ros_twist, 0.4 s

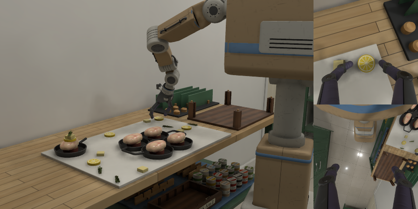R 283 29 536, 0 0 -100, 0 100 0, 126, tips 0 -74 146, 0 74 147. L 301 648 38, 22 39 -89, 87 -50 0, 63, tips 0 40 146, 0 -40 147. Base. Camera -1359 -126 544, 88 42 -24, 43 -90 0

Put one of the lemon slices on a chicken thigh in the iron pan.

right_twist: {linear: {x: 0.000, y: 0.000, z: 0.000}, angular: {x: 0.00, y: 0.00, z: 0.00}}
right_gripper: {position: 0.126}
right_thumb: {thumb_x: 0.000, thumb_y: 0.000, thumb_z: 0.000}
right_index: {index_x: 0.000, index_y: 0.000, index_z: 0.000}
left_twist: {linear: {x: 0.000, y: 0.002, z: -0.020}, angular: {x: 0.00, y: 0.00, z: 0.00}}
left_gripper: {position: 0.028}
left_thumb: {thumb_x: 0.000, thumb_y: -0.028, thumb_z: -0.002}
left_index: {index_x: 0.000, index_y: 0.033, index_z: -0.004}
cmd_vel: {linear: {x: 0.000, y: 0.000}, angular: {z: 0.000}}
